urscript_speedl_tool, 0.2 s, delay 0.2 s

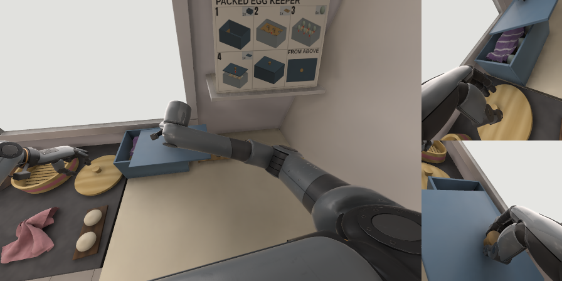R -174 457 414, 1 100 0, -61 1 79, 17, tips 17 30 123, 25 63 125, 6 64 124, -14 43 56. L -538 501 307, 1 100 0, -41 0 -91, 39, tips 17 -19 123, 26 -74 125, 6 -75 124, -13 -41 67. Base. Camera 1457, 0 74 67, 100 0 0

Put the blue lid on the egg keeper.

speedl(in_tool([0.071, 0.137, 0.011, -0.03, 0.01, -0.03]), a=5) # right
rq_move(248) # right
set_thumb([0.000, 0.000, 0.000]) # right
set_index([0.000, 0.000, 0.000]) # right
set_middle([0.000, 0.000, 0.000]) # right
set_ring([0.000, 0.000, 0.000]) # right
speedl(in_tool([0.000, 0.000, 0.000, 0.00, 0.00, 0.00]), a=5) # left
rq_move(151) # left
set_thumb([0.000, 0.000, 0.000]) # left
set_index([0.000, 0.000, 0.000]) # left
set_middle([0.000, 0.000, 0.000]) # left
set_ring([0.000, 0.000, 0.000]) # left
set_base([0.000, 0.000, 0.00])
